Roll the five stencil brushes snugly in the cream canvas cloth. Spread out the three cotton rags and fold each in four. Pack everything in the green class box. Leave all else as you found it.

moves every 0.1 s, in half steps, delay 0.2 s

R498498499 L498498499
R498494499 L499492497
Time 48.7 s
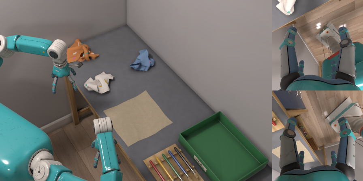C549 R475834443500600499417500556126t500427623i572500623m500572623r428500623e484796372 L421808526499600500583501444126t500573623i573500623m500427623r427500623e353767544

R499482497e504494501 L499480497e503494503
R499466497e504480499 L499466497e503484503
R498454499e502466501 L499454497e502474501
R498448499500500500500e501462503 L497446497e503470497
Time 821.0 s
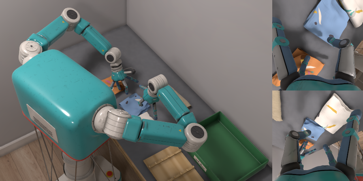C549 R525834515484596525410496457050t500468623i593500611m500531623r408500612e565793438 L491860557524590463549456425069t500541623i597500608m500459623r404500609e421775604

L518490479
L515486480
L510480482
L508478484
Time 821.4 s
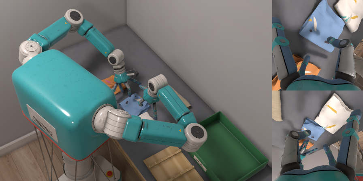C549 R525834515484596525410496457050t500468623i593500611m500531623r408500612e565793438 L495859553524590463549456425069t500541623i597500608m500459623r404500609e426775602

L506478487
L505480491
L502486494
hold
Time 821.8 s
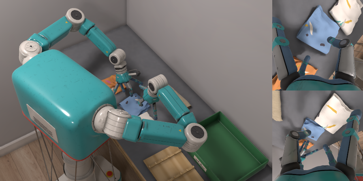C549 R525834515484596525410496457050t500468623i593500611m500531623r408500612e565793438 L497855550524590463549456425069t500541623i597500608m500459623r404500609e428773601

hold
hold
L494492504502500501500
L488484511504500501500
L483476518505500504500e487470508
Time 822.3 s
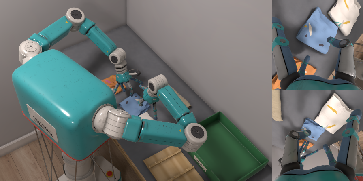C549 R525834515484596525410496457050t500468623i593500611m500531623r408500612e565793438 L497854550524590463549456425069t500541623i597500608m500459623r404500609e428772601

L478472522505500504500e482468511
L473474529505500504500e474472514
L467482535507500505500e473474512
L465488539507500505500e469480515
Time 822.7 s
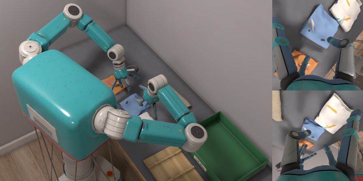C549 R525834515484596525410496457050t500468623i593500611m500531623r408500612e565793438 L493849554522592467550460423069t500541623i597500608m500459623r404500609e426767602

L464492536505500504500
L462500536505500504500
L465498539505500504500
L465500541507500505500
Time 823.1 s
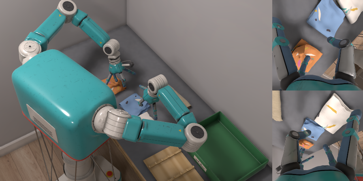C549 R525834515484596525410496457050t500468623i593500611m500531623r408500612e565792438 L485847562519594470551465422069t500541623i597500608m500459623r404500609e419762605

L465504539507500505500
L469504534506500502500
L473504529503500503500
L480504523503500503500
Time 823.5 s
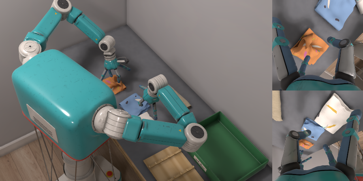C549 R525834515484596525410496457050t500468623i593500611m500531623r408500612e565792438 L478848571516595475552470420069t500541623i597500608m500459623r404500609e412761608

L486504516
L493500508502500501500
hold
hold
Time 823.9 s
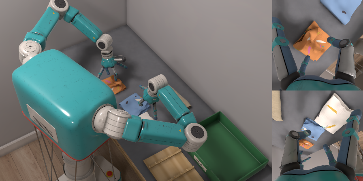C549 R525834515484596525410496457050t500468623i593500611m500531623r408500612e565792438 L474849576515596476553472420069t500541623i597500608m500459623r404500609e408761609

hold
hold
L493506502495500496500
L487514508488500492500
L483520513485500488500
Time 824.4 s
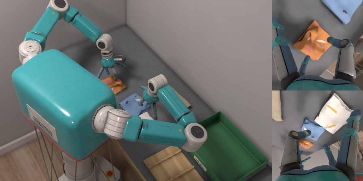C549 R525834515484596525410496457050t500468623i593500611m500531623r408500612e565792438 L474850576516596475552471420069t500541623i597500608m500459623r404500609e407761610

L483522511485500488500
L489526502488500492500
L493526495491500495500
L499524489
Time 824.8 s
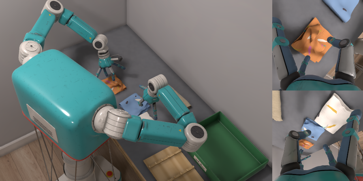C549 R525834515484596525410496457050t500468623i593500611m500531623r408500612e565792438 L471854578522592466550460423069t500541623i597500608m500459623r404500609e400767611

L503522484e516512497
L506518477500500500500e520506496
L509510474e520504496
L509504469e523504495
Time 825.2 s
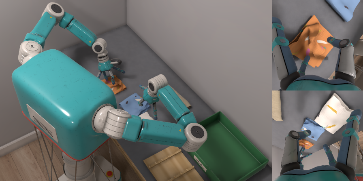C549 R525834515485596525410496457050t500468623i593500611m500531623r408500612e565792438 L471860575523590464549457425069t500541623i597500608m500459623r404500609e400772611

L510498470e523496495
L510496470e518498496
L509496469e521500495
L509496469e521498495
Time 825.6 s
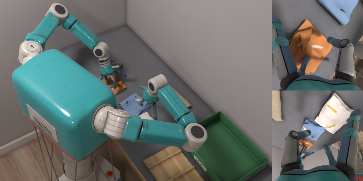C549 R525834515484596525410496457050t500468623i593500611m500531623r408500612e565792438 L474861569523590464549457424069t500541623i597500608m500459623r404500609e405772610

L509496469e523498493
L510496470e523496493
L511496468
L510496470
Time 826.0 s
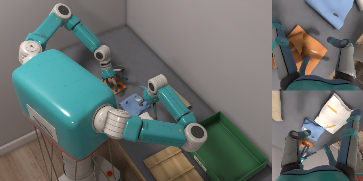C549 R525834515484596525410496457050t500468623i593500611m500531623r408500612e565792438 L476861563523590464549457425069t500541623i597500608m500459623r404500609e410772609

L509494469
L509496469
L509496469
L510496470
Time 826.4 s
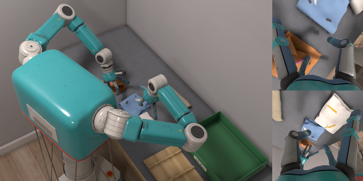C549 R525834515484596525410496457050t500468623i593500611m500531623r408500612e565793438 L478861556524590464549457425069t500541623i597500608m500458623r404500609e415771607

L510494470
L510492470
L510490472
L508484475
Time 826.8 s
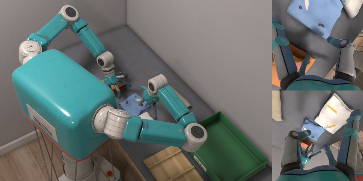C549 R525834515484596525410496457050t500468623i593500611m500531623r408500612e565793438 L481860550524590464549457424069t500541623i597500608m500458623r404500609e419771605

L507478479
L505472485
L505468493
L501468503
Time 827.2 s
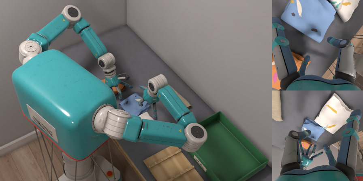C549 R525834515484596525410496457050t500468623i593500611m500531623r408500612e565793438 L482857545524590464549457424069t500541623i597500608m500458623r404500609e423770604

L497470509502500501500
L495472515503500503500
L493476521503500503500
L492480525503500503500
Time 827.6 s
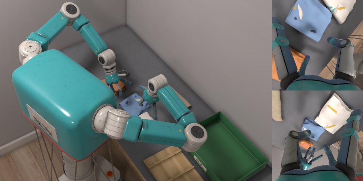C549 R525834515484596525410496457050t500468623i593500611m500531623r408500612e565793438 L483851546523591465550458424069t500541623i597500608m500458623r404500609e422766604

L490482524504500501500e489480502
L491486526504500501500
L491490526503500503500
L490492528503500503500
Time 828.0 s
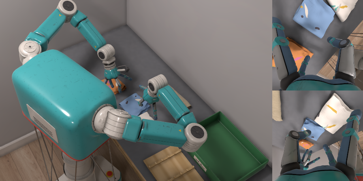C549 R525834515484596525410496457050t500468623i593500611m500531623r408500612e565793438 L481847552522592467550461423069t500541623i597500608m500458623r404500609e419762605

L490494528504500501500
L490494528504500501500
L490496528506500502500
L490498528
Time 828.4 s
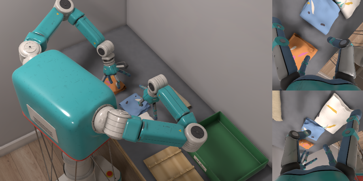C549 R525834515484596525410496457050t500468623i593500611m500531623r408500612e565793438 L479846558520593469551463422069t500541623i597500608m500458623r404500609e415760607

L490498530503500503500
L490496530503500503500
L492496529504500501500
L491496526504500501500
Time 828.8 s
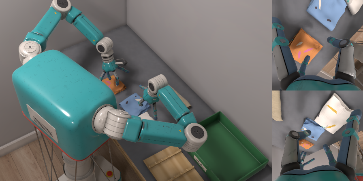C549 R525834515484596525410496457050t500468623i593500611m500531623r408500612e565793438 L477846565518594472552467421069t500541623i597500608m500458623r404500609e411759608

L489498526503500503500
L491498526503500503500
L493496521504500501500
L496496511
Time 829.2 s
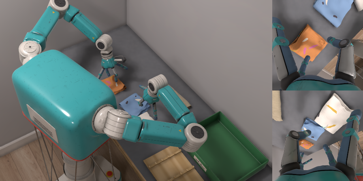C549 R525834515484596525410496457050t500468623i593500611m500531623r408500612e565793438 L475846571517595474552469421069t500541623i597500608m500458623r404500609e409759609

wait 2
L499498497
Ri502500498r498500498
Rt500494502i499500501m500506502r501500501
Rt500481504i492500506m500519504r508500505
Rt500469502i485500509m500532502r514500509
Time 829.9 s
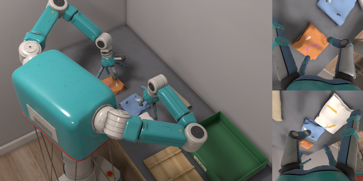C549 R525834515484596525410496457050t500468623i593500612m500531623r408500612e565793438 L474846573516596475552470420069t500541623i597500608m500458623r404500609e407759609

Rt500470498i483500509m500534498r516500508
Rt500477496i487500506m500524496r512500506
Rt500487497
Rt500494498
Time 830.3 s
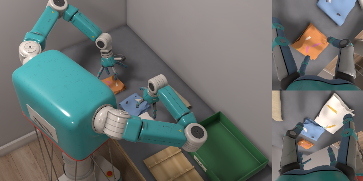C549 R525834515484596525410496457107t500439626i579500620m500560626r420500620e565793438 L474846573516596475552470420069t500541623i597500608m500458623r404500609e407759609

hold
R500498500t500505500i495500500m500496500r505500500 L497496501
R504498506500502500500t500506500i494500500m500495500r505500500 L492492506
R512496515497506501500t500505500i495500500m500495500r505500500 L485486514502500501500
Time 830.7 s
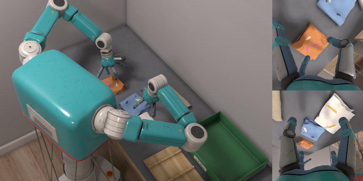C549 R525834515484596525410496457126t500427623i573500623m500572623r427500623e565793438 L474846573516596475552470420069t500541623i597500608m500458623r404500609e407759609

R519496524496508501500t500501501i497500501m500498501r502500501 L477478524
R526498530494510498500t500507502i488500503m500489503r511500503 L470470532501500503500e463474504
R531498538492512497500t500501501i496500501m500496501r503500501 L460464541503500503500
R537496545491514497500t500507501i488500502m500488502r512500502 L454460548506500502500
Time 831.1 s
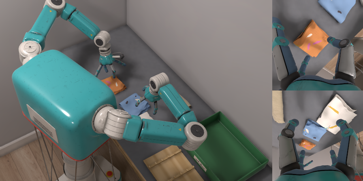C549 R527834518485596524408495461121t500433623i567500623m500567623r433500624e565793441 L472843576516596476552471420069t500541623i597500608m500458623r404500609e403757610

R542496550489516496500t500498498i505500498m500505498r496500498 L446458551506498502500
R544498556489516496500t500503500i496500500m500497500r503500500 L442458552505496504500
R546502558489518496500t500496499i508500498m500507498r493500498 L438462551505490504500
R548504557489520496500 L434468549508486503500
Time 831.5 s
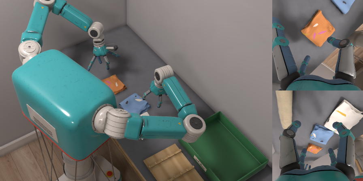C549 R536834527489598518404495471107t500438625i558500625m500558625r441500626e565791450 L462835586515597479553474419069t500541623i597500608m500458623r404500609e391751610

R546512556491520497500 L431470548508486503500
R544518556491520497500t500499499m500503499r498500499 L431470546508484503500e428480481
R545522554491520495500 L433470547508484503500e429482478
R543522553491520495500 L433470547508484503500e430488476
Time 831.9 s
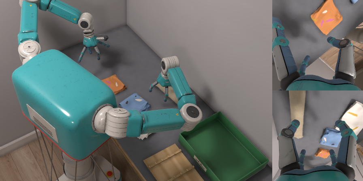C549 R546836539493599511401495485116t500434624i565500624m500564624r435500624e562790463 L448828597514598485561479423069t500541623i597500608m500458623r404500609e374747608

R540522550493520495500 L434472545508484503500e433494475
R537520547493518495500 L436472544506486502500e440492473
R531518538495514496500 L445476536506488502500e451498477
R526512530495512496500 L458480530506490502500
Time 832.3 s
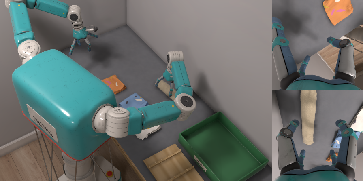C549 R556841551497600505400497500118t500434623i566500623m500566623r435500623e557789476 L434823607514599492570484430069t500541623i597500608m500458623r404500609e359744603

R520510522497510497500 L467484522504492501500
R513506517499506497500 L476488515502494501500
L487492506
R501498503500502500500
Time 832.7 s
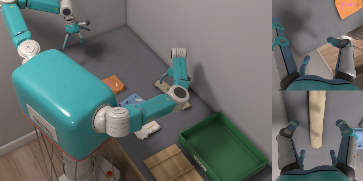C549 R562844558500600501400500510118t500434623i566500623m500566623r434500623e551788486 L424819614514599496575487435069t500541623i597500608m500458623r404500609e350744599

hold
R498496499500500500500
hold
hold
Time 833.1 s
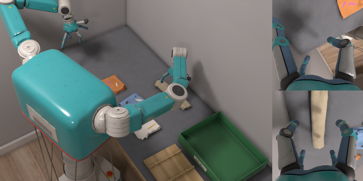C549 R563845559500600500401500511118t500434623i566500623m500566623r434500623e549788488 L423818615514599497576487436069t500541623i597500608m500458623r404500609e349744598

R499496497
hold
hold
R499506496
R503516492
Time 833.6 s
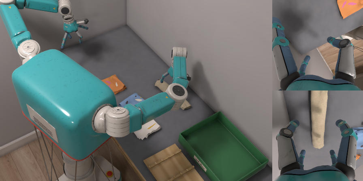C549 R563845559500600500401500511118t500434623i566500623m500566623r434500623e550788488 L423818615514599497576487436069t500541623i597500608m500458623r404500609e349744598

R505522491
R506526489500502500500
R506528489
R506528489
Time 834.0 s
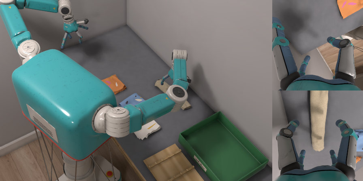C549 R564850557500600500401500512118t500434623i566500623m500566623r434500623e550790487 L423818615514599497576487436069t500541623i597500608m500458623r404500609e349744598

R503528491
R503528492
R502528494500502500500
R502528494
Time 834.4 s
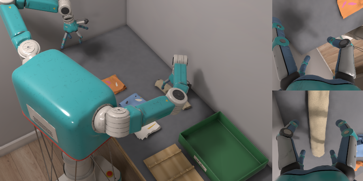C549 R565856555500600500401500512118t500434623i566500623m500566623r434500623e550793485 L423818615514599497576487436069t500541623i597500608m500458623r404500609e349744598

R501530496
R501530498
R499530497
R498528499
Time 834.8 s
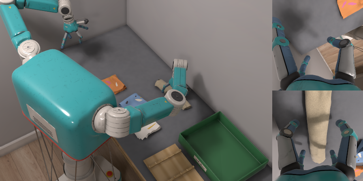C549 R566863554500600500401500513118t500434623i566500623m500566623r434500623e548796486 L423818615514599497576487436069t500541623i597500608m500458623r404500609e349744598

R498522499
R500514500
R499506497
R499506497i499500500
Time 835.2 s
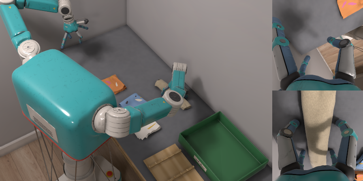C549 R566868555500600500401500513118t500434623i566500623m500566623r434500623e546798487 L423818615514599497576487436069t500541623i597500608m500458623r404500609e349744598

hold
hold
Rt500506501i494500501m500496500r504500500
Rt500513501i486500501m500488500r512500500
Rm500488500
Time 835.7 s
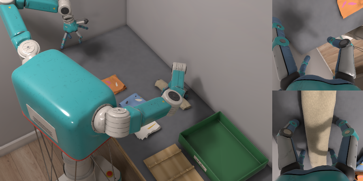C549 R566868555501600499401501513119t500434623i566500623m500566623r434500623e545798488 L423818615514599497576487436069t500541623i597500608m500458623r404500609e349744598

Rt500511500i486500500m500488500r512500500
Rt500508500i486500501m500488500r512500500
Rt500507500i486500501m500488500r512500500
Rt500507500i486500501m500488500r512500500
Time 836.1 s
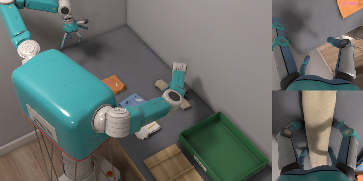C549 R566868554501600499401501513100t500442623i559500622m500555623r445500623e546798488 L423818615514599497576487436069t500541623i597500608m500458623r404500609e349744598

Rt500507500m500488500r512500500
Rt500508500i487500500m500488500r512500500
Rt500508500i487500500m500488500r512500500
Rt500508500i487500500m500488500r512500500
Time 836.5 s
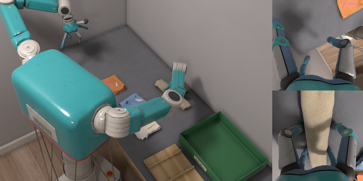C549 R566868554501600499401501513078t500451623i552500623m500543623r455500623e545798488 L423818615514599497576487436069t500541623i597500608m500458623r404500609e349744598

Rt500511500i487500501m500488500r512500500
Rt500512500i488500501m500489500r512500500
Rt500512500i488500500m500494499
Rt500511500i488500500m500498499r502500499
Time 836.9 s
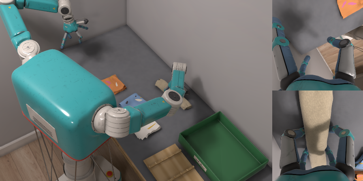C549 R566868555500600500401500512062t500460623i542500623m500536624r464500624e546798488 L423818615514599497576487436069t500541623i597500608m500458623r404500609e349744598

Rt500500499i487500500
Rt500503499i498500499m500495498r505500498
Rt500507498i492500498m500489497r511500497
Rt500512497i487500497m500484496r516500496
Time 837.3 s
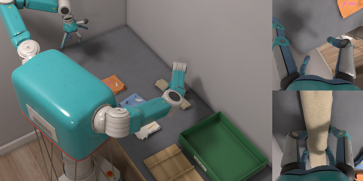C549 R566868555501600500401501512057t500466624i538500624m500536624r465500624e546798487 L423818615514599497576487436069t500541623i597500608m500458623r404500609e349744598

Rt500513496i484500496m500482495r519500495
Rt500512497r518500495
hold
Rt500507499i492500499m500490498r510500498
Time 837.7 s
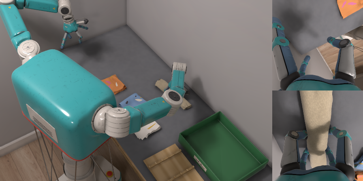C549 R566868555501600500401501513055t500467623i537500623m500535623r467500623e546798488 L423818615514599497576487436069t500541623i597500608m500458623r404500609e349744598

Rt500506499r507500498
Ri496500499m500493498r507500498
Rt500505499i495500499m500493498r508500498
Rm500493498
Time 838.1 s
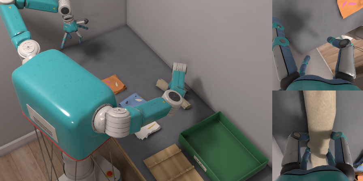C549 R566869555501600500401501513030t500478620i523500620m500521620r480500620e546798487 L423818615514599497576487436069t500541623i597500608m500458623r404500609e349744598

Rt500505499i495500499
Rm500493498
Rt500505499r508500497
Ri495500499
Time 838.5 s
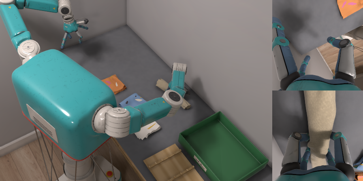C549 R566869555501600500401501513028t500479620i522500620m500520620r481500621e546798487 L423818615514599497576487436069t500541623i597500608m500458623r404500609e349744598

hold
Rr507500498
R497502497t500505499m500492498
R497500497t500506499i494500498r508500497
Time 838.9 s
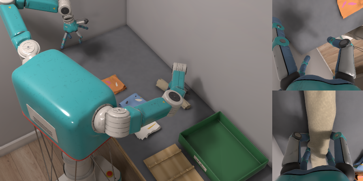C549 R566869555501600500401501513028t500479621i522500621m500520621r481500621e546798487 L423818615514599497576487436069t500541623i597500608m500458623r404500609e349744598

R497498497
R497496497i493500498m500491497
Rt500506498r509500497
R498494499t500505499i495500499m500493498r507500498
